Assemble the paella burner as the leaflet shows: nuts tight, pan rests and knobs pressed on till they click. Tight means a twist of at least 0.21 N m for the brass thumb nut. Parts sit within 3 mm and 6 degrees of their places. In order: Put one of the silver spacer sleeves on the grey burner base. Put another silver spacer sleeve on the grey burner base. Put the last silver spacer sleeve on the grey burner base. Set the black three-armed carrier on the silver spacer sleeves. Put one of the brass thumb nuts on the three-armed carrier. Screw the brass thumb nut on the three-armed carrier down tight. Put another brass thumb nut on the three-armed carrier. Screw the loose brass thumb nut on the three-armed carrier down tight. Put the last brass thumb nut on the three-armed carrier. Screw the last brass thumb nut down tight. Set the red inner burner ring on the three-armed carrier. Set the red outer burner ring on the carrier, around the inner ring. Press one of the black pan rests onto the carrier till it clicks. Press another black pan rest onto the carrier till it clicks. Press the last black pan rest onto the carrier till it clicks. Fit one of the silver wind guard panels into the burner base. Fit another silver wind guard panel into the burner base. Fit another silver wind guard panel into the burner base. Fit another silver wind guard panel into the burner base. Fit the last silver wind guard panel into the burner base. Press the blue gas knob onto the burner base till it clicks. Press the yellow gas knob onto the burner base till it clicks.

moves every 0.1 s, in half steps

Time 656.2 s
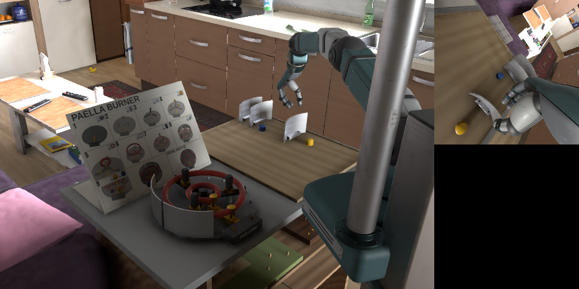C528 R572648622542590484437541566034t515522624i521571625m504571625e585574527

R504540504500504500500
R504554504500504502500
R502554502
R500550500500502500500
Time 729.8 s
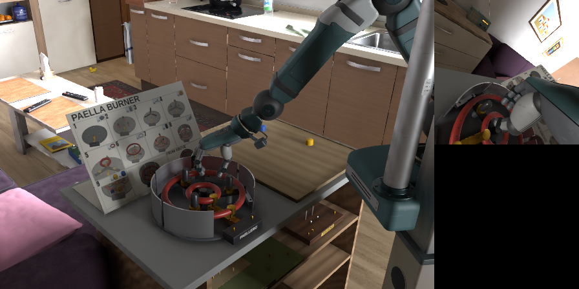C528 R494643492487599504401487508029t515525624i521569625m504569625e587528484

R501500501 B499500539
B500500530
B500500521
B500500511
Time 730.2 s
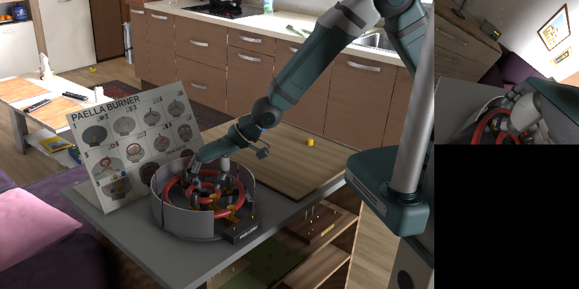C528 R492643476487599503401487497029t515525624i521569625m504569625e585528479

R501500502
hold
hold
R500498500
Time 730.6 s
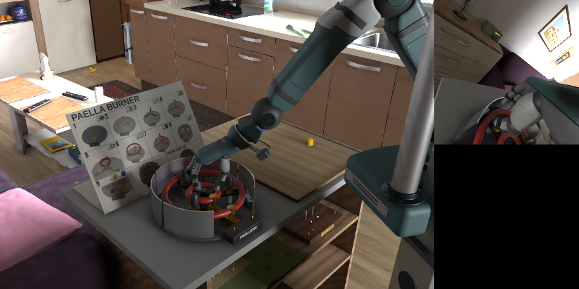C528 R492643476487599503401487497029t515525624i521569625m504569625e585528479

hold
hold
hold
Rt500498501i500502501
Rt500490502i501512503m500507501
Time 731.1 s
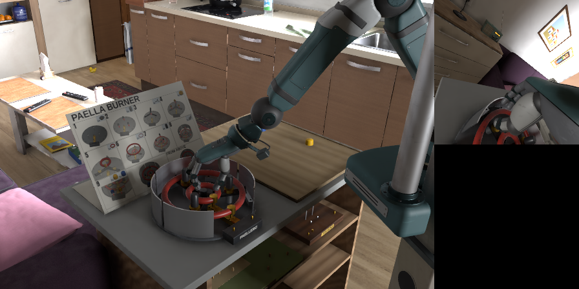C528 R492643476487599503401487497032t515523625i521571626m504569625e585528479

Rt500477502i501521502m501519502
Rt500470499i502530499m502530501
Rt500474497m502529499
Ri501514497
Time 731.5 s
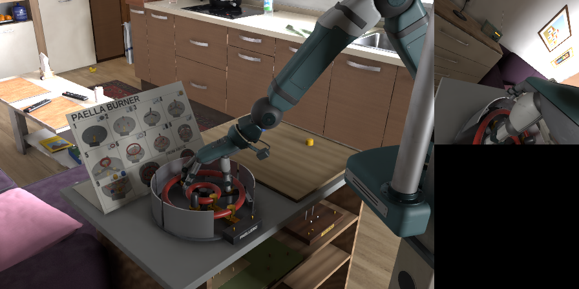C528 R492643476487599503401487497095t515492624i523601626m506602627e585528479

Rt500493498m501508498
hold
hold
R505500516500504500500
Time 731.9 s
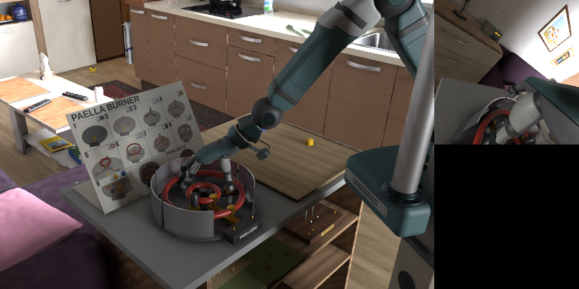C528 R492643476487599503401487497096t515488623i524605624m506606625e585528479

R509500540500508500500t500501500i500499500m500498500
R515500565500514500500t500503501i500498501
R520500582499518498500t500509503i500496502m500495501
R522500595499520498500t500507502
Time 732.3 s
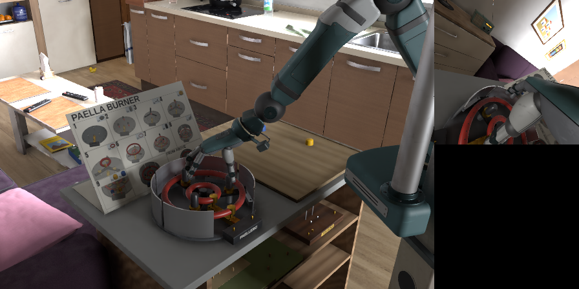C528 R495643490487599504401487508094t515493625i523602625m506603626e587527483

R523500607500522497500t500502500i500499500m500499500
R525500613500524497500t500501500
R525500613500524497500t500505501i501500500m500497500
R526500614500524497500t500500499i501501499m500497500
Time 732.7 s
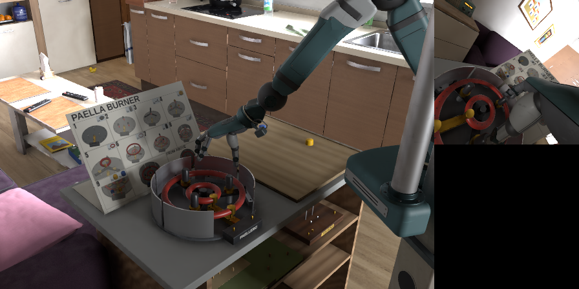C528 R499643509489599505403489522089t515496625i523598627m506602625e589527490

R528500613500524497500t500500499i500501499m500496500
R528498613499524498500t500499499i500502499m500497500
R526498614499524498500t500501500i500502498m500496500
R526500614499524498500t500502501i500505499m500499500
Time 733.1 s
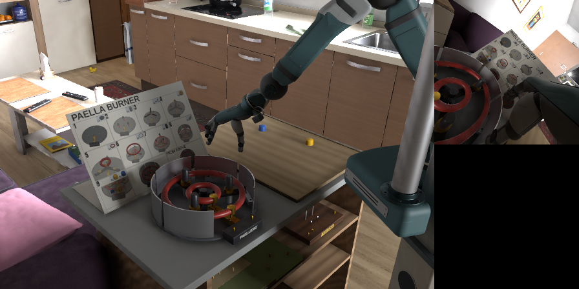C528 R505643535492600505409491541083t515497624i523595627m506596626e590528497

R526502614498522497500t500508501i500505499m500498500
R526500614499522496500t500504500i500497498m500496500
R528498613499522498500t500501499
R528500613499522498500t500501499i501493499m500495500
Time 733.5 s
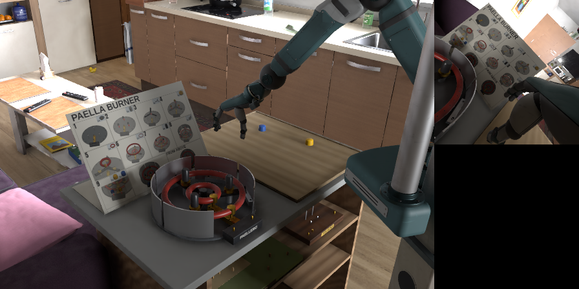C528 R510643557495600505417493555076t515502625i523592626m506593626e590530506

R528500613499520498500t500503500i501498500m500495500
R529500615499520498500t500505500i500496500m500495500
R532498613499520498500t500505500m500496500
R535498610499520498500m500496500
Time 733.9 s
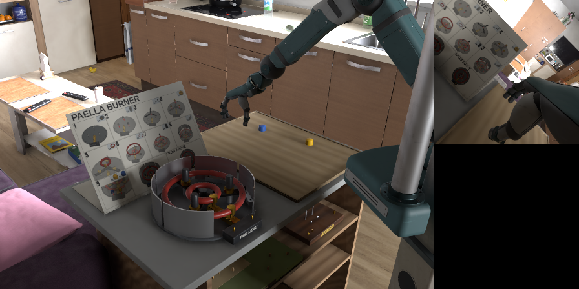C528 R516643580497600503426496567066t515507624i524588626m506587626e591534515

R540500607499520498500t500504500i500497500m500496500
R546500605499518498500t500504500i500496500m500496500
R554500602499518498500t500504500m500496500
R558500601499520498500t500504500i500496500
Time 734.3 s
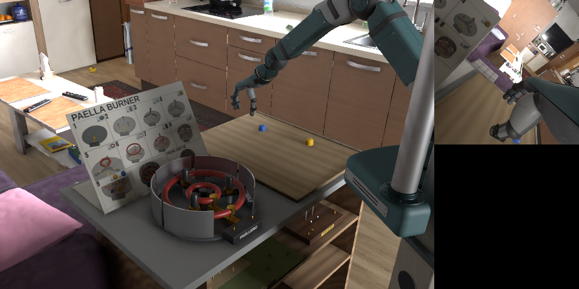C528 R525643601499600502436498577057t515511624i524584626m506582626e592539524

R559500598499520498500t500501500i500500499m500499500
R559500598499518498500t500505500i500498500m500497500
R559500598500518500500t500504500i500495500m500497500
R558502597500516500500i500497500m500498499
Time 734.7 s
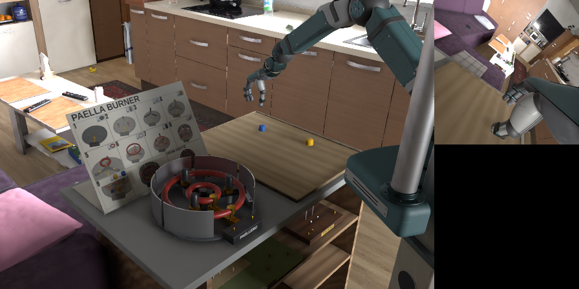C528 R537643621500600501447499585049t515515624i524580625m506579626e596545533

R555506589500514500500t500508499i500495500m500495499
R546518573500512500500t500501500i500499500m500498500
R534534554500510500500t500506500i500496500m500496500
R521546532t500497500i500499500m500501500
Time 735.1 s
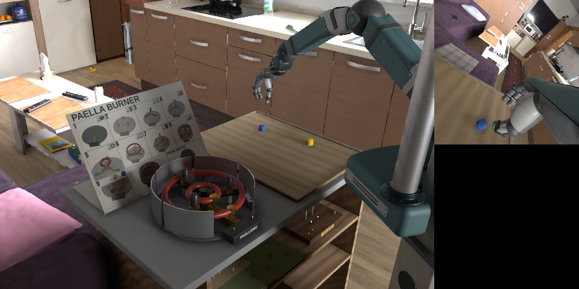C528 R545649635500600499454500589041t515520624i524577625m506575625e598553542

R509548513
R504536502
hold
hold
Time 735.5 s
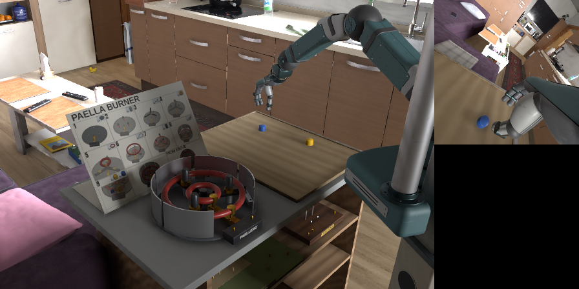C528 R545655636500600500454500589046t515516624i524577625m506577625e597558544

hold
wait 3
R499500498
hold
hold
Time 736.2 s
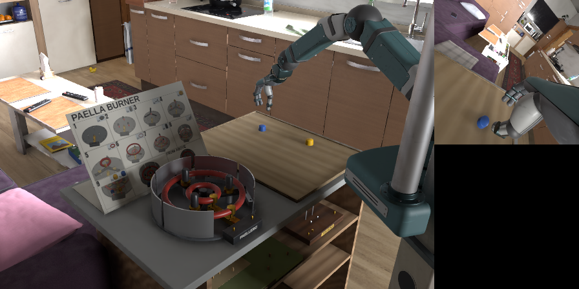C528 R545655636500600500454500589046t515516624i524577625m506577625e597557544

R500504500
R502524499
R503548498
R503566498
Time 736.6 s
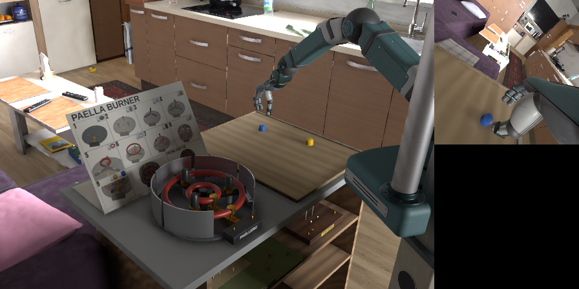C528 R546661635500600500454500589046t515516624i524577625m506577625e597560545

R502570499
R500562500
R500554500
R500542500
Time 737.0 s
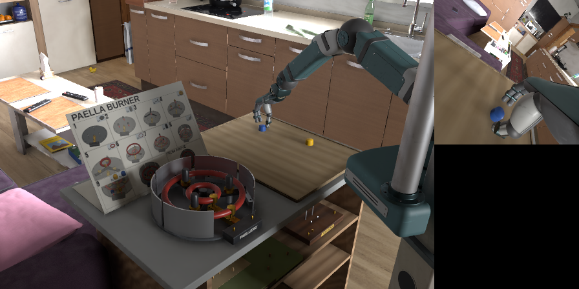C528 R546674635500600500454500589046t515516624i524577625m506577625e595567549

R500530500
R500516500
hold
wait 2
Rt500505500i500495500m500496500
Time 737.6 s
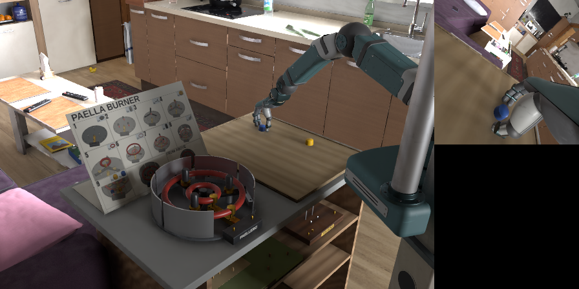C528 R546677635500600500454500589046t515516624i524577625m506577625e595570549

hold
Rt500505500i500495500m500496500
Rt500504500i500495500m500496500
Rt500503500i500495500m500496500
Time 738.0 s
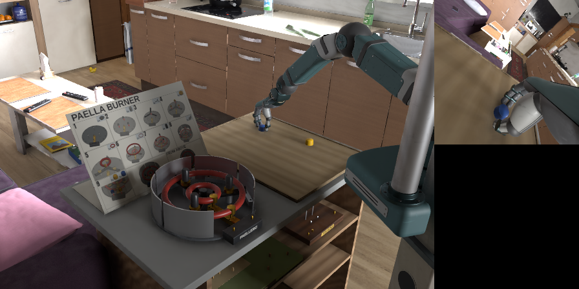C528 R546677635500600500454500589036t515521624i524571625m506573625e595570549

Rt500503500i500495500m500496500
Rt500504500i500495500m500496500
Ri500495500m500496500
Rt500504500i500495500m500496500
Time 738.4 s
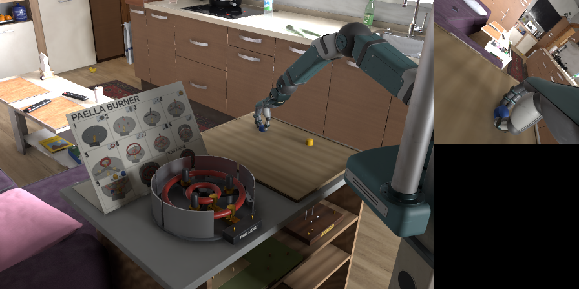C528 R546677635500600500454500589025t515525624i524564626m506567625e595570549

Rt500504500m500496500
Rt500499500i500500499m500496500
Rt500503499i500497499m500499500
Rt501511497i499493498m500497498
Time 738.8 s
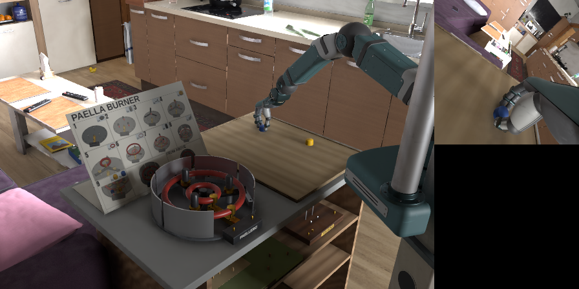C528 R546677635500600500454500589023t515526624i524562625m506564625e595570549

Rt501516496i499492498m500496498
Rm500495498
R500486500
R500460500
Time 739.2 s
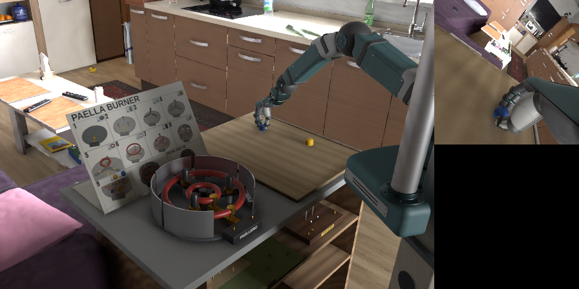C528 R546675635500600500454500589020t515528624i524562625m506564625e595570549

R500432500t502513497
R500412500
R499400496
R495394489t502514497i498492498m500494498
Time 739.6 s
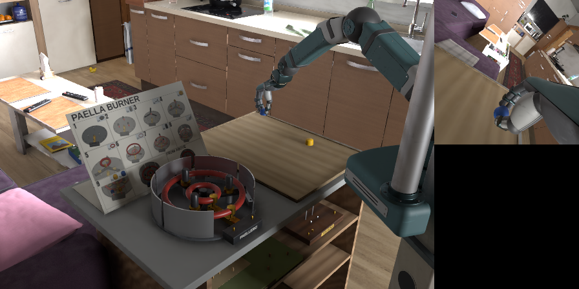C528 R545656635500600500454499589020t515528624i524562625m506564625e597559545

R482404471500496500500
R465430441499490498500t502516495i498491497m500493497
R451460419499486498500t502513497i499492498m500495498
R443482408500484500500t502515495i499491497m500494497
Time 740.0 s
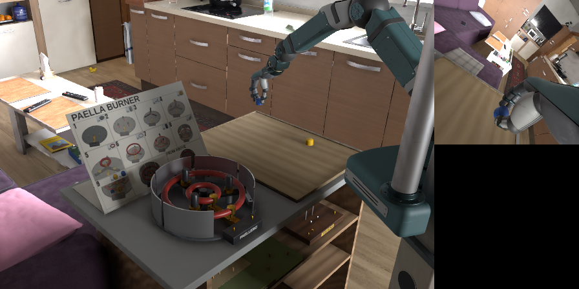C528 R538643622500600501447499585020t515528624i524562626m506564625e597547536

R441496402500484500500t502517495m500493497
R440500400497482500500t501514496m500494498
R440500400497482500500t502516495i498491497m500493497
R440500400500482500500t502518494i498490497m500492497
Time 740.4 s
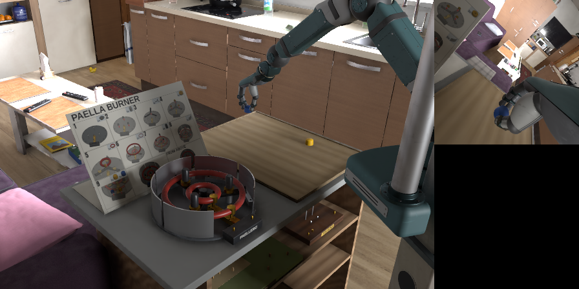C528 R527643604500600500438500578020t515528624i524562625m506564625e593541527

R445500397500482500500
R450500393500480500500
R462500389499482498500t502516496i498491497
R474500386497482500500t502518495i498490497
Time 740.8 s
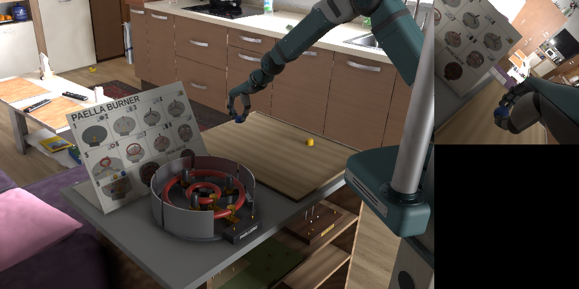C528 R517643580500600500427500568020t515528624i524562626m507564625e591536518

R483498384498482501500
R487498383500482500500
R488500385499482498500
R488500385499480498500
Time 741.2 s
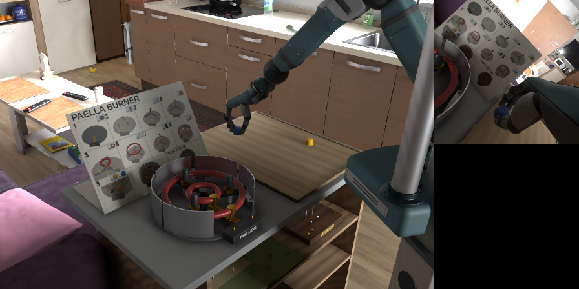C528 R515643556500600500418500557020t515528624i524562626m507564625e592530507

R489500382500480500500
R489500382498480501500
R489500382497478500500
R489500382499476498500
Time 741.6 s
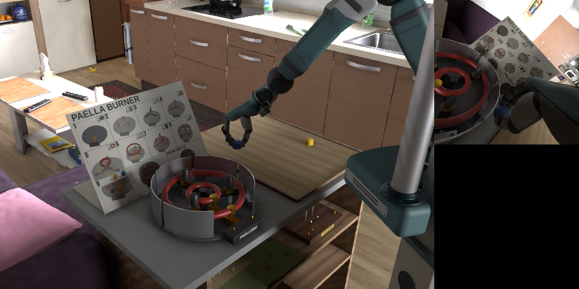C528 R513643533500600500410500544020t515528624i524562626m507564625e594526498

R489500382500476500500
R489500382498476501500
R489500379497476500500
R489500379499474498500
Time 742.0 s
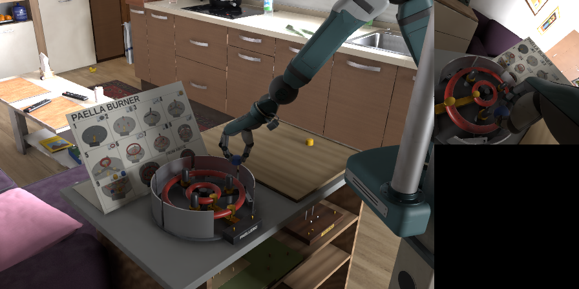C528 R512643509500600500404500527020t515528624i525562626m507564625e595524490

R489500379500474500500
R489498379498474501500
R489502379498474501500
R490510381499474498500t503518494i498489496
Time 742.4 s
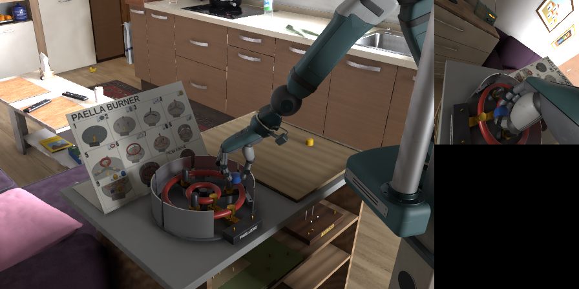C528 R510644486500600500400500509020t515528624i525562626m507564625e595523483

R490532398499478498500
R492556424498484501500
R496572454498490501500
R499574478
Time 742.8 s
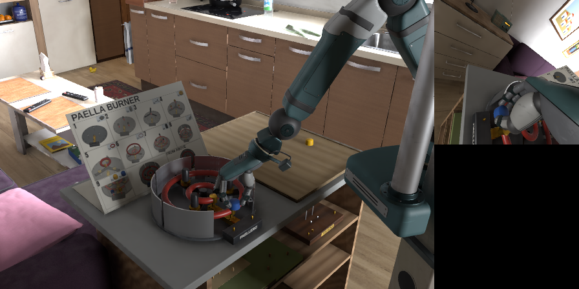C528 R509655473500600500400500498019t516528624i525561625m507564625e586527478

R500564493t503515496i497491497m499493498
R500552497t503512497i498493498m499495498
R500534497
R500516500
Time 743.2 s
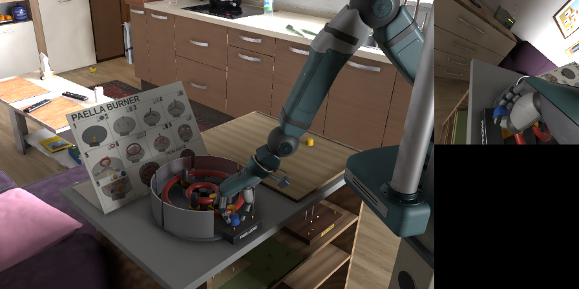C528 R509665472500600500400500498020t517528624i524562626m506564624e578534477

hold
hold
hold
R502502499t500513497
R503506498
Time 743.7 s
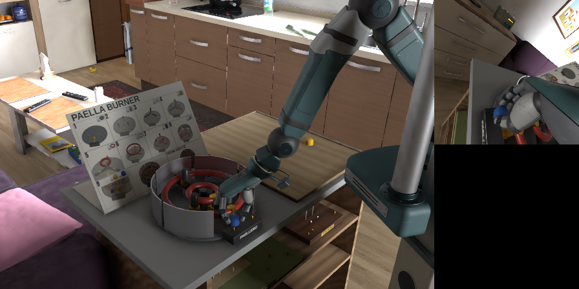C528 R509665472500600500400500498020t517528624i524562626m506564624e577534477

R503510498
R503512498
R502510499
R502510499
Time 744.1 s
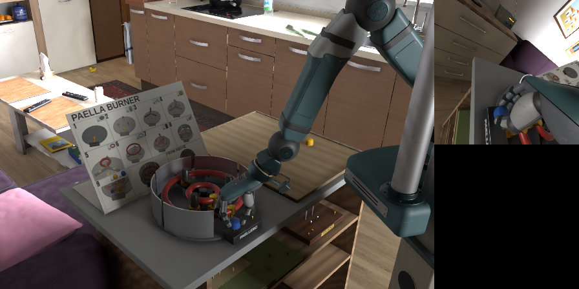C528 R509668472500600500400500498020t516528624i524562626m506564624e576535477

R500512500
R500512500
R500512500
R501512502
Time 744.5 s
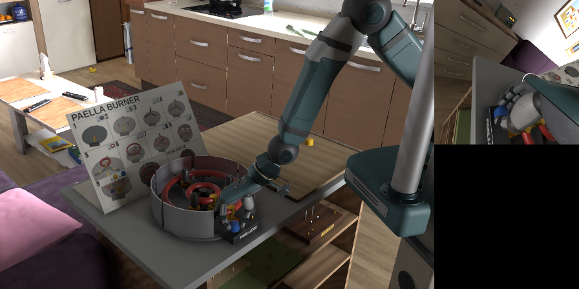C528 R509670472500600500400500498020t516528624i524562626m506564624e574537477

R503514500t501514496i498491497m501494498
R502512499t501516495i498490496m501493498
R502510499t502518494i498489496m500492497
hold
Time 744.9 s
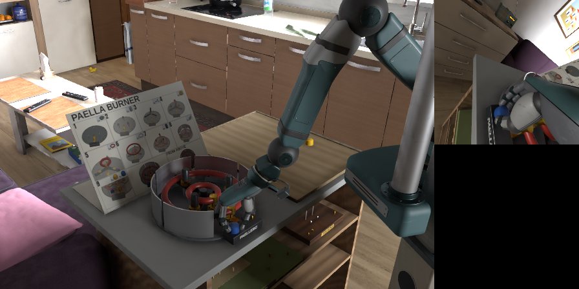C528 R509672472499600500400499498019t515529624i525562625m506564624e573538477

hold
R500500500
R502500499
hold
hold
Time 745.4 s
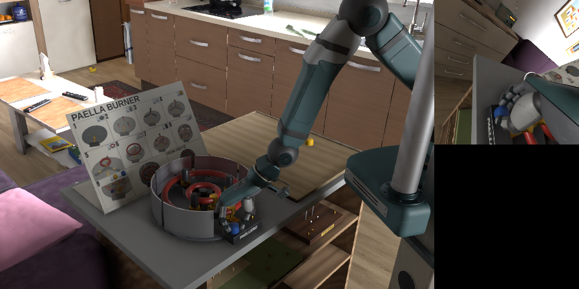C528 R509671472500600500400500498019t515529624i525561625m506564624e573538477

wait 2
R503500498t501511497i498494498m500495498
R505500496t500502500i500499500m500499500
Rt500498500i500502500m500502500
R503498498t500496500i500503500m500503500
R503494498502498499500t501495500i500504500m500504500
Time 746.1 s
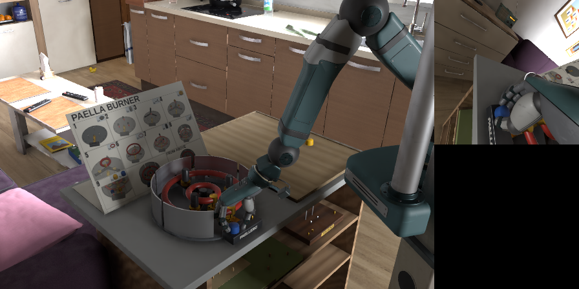C528 R509671471500600500400500498024t515527624i525564626m506568625e573538477

R503488498t500497500
R503486498
R502484496i500503500
R504476495m500499500
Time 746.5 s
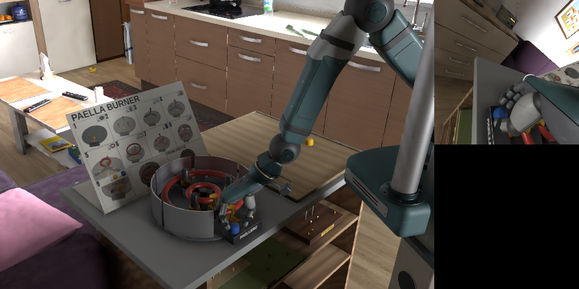C528 R510668471500600500400500497030t515524624i525568626m506570625e575536477

R505466494500498500500t500499500i499503500m501500500
R509456491
R509450491500498500500
R505444494
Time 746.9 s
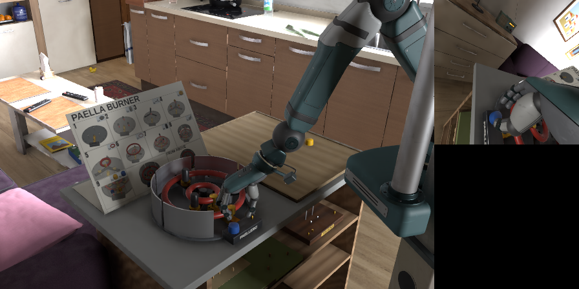C528 R511659469500600500400500496032t515523624i524571626m507570625e582530476

R504438499
R511432515500504500500
R520432535500508500500m500501500
R533452563500516500500
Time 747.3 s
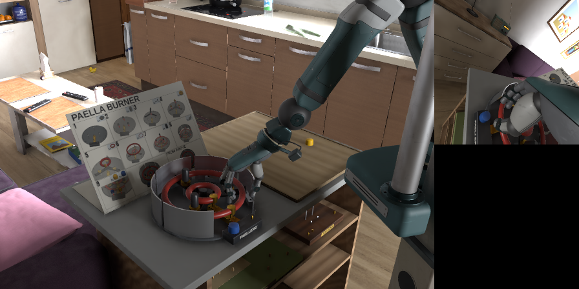C528 R514645474499600500400499500032t515523624i524571626m507571625e594523478

R544476584500520500500t500499500
R551492594502524499500
R553498600500526497500i500501499m500501500
R554500602502528499500
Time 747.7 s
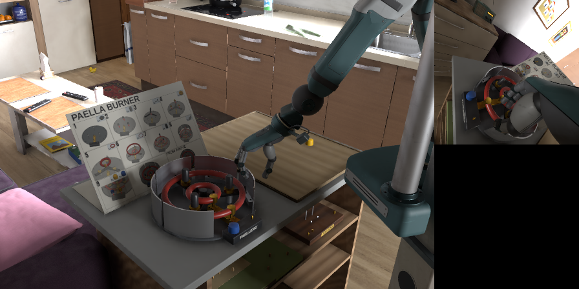C528 R525643492500600499401500517034t515523624i524571625m507571625e604519482

R555502603502528499500t500499500i500502500m500501500
R555500603502530499500
R553500604502530499500t500498500m500501500
R553500604502530499500
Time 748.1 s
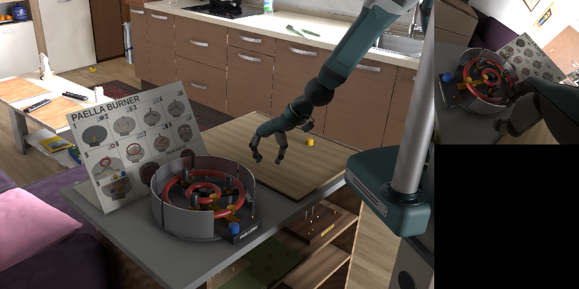C528 R535643512500600499407500537036t515521624i524573625m507572625e609518487

R555500606502532499500i500501500m500501500
R557500607502532499500
R558500604502532499500t500499500i500501500m500501500
R558500604503532500500
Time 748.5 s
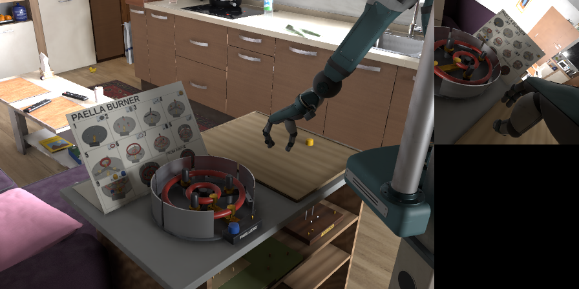C528 R545643530500600499416500555038t515521624i524574625m507573625e613517491

R557500607503530500500t500498500i500501500m500501500
R557502607502530499500m500501500
R559502605502530499500i500501500m500502500
R559500605502530499500i500501500m500501500
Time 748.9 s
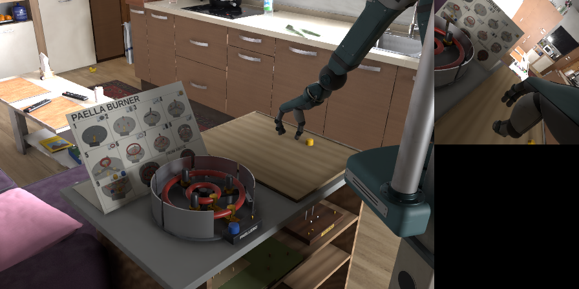C528 R557643552500600500432500573041t515519624i524575625m507575625e614518496

R561500604502528499500t500499500i500501500m500501500
R561500604502526499500
R560500603502526499500t500499500i500501500m500501500
R560500603502524499500
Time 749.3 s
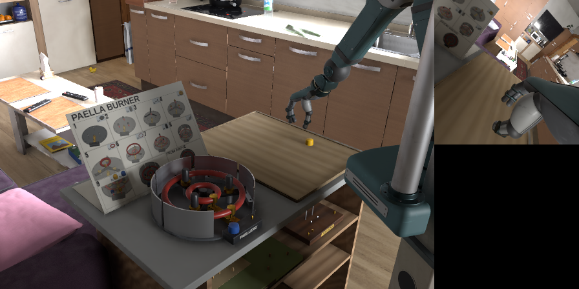C528 R568643572500600499447500585043t515518624i524576625m507576625e615520504

R560500603502524499500t501499501i500501500m500501500
R560502603502522499500
R558502601502522499500t500499500i500501500
R556504595502520499500
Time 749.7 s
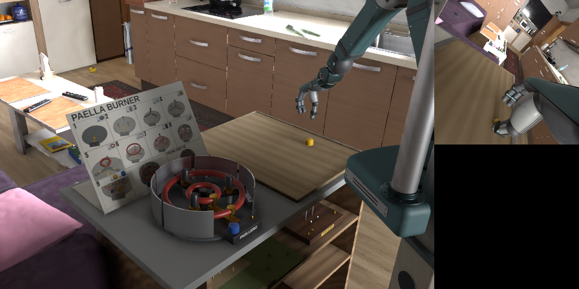C528 R577643590500600499459501591044t515517625i524577625m507577625e616523513

R552510586502516499500
R541528567503512500500
R528544546503508500500
R518550524
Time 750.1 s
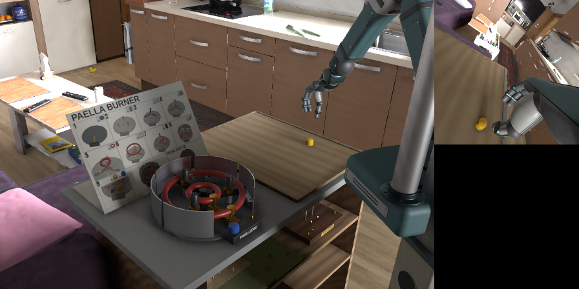C528 R585649605500600500468500595045t515517624i524577625m507577625e616529523

R510544510
R504528502500500500500
hold
hold
hold
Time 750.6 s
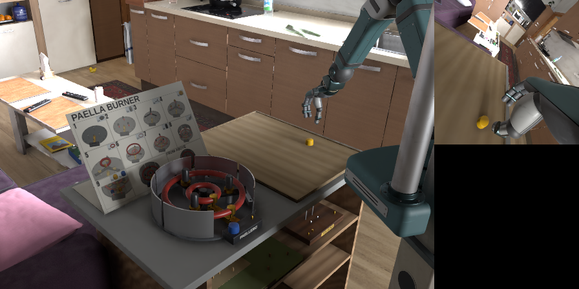C528 R586654605500600500469500595045t515517624i524577625m507577625e615532528

R502524499
R503550498500502500500
R503568498
R502570499
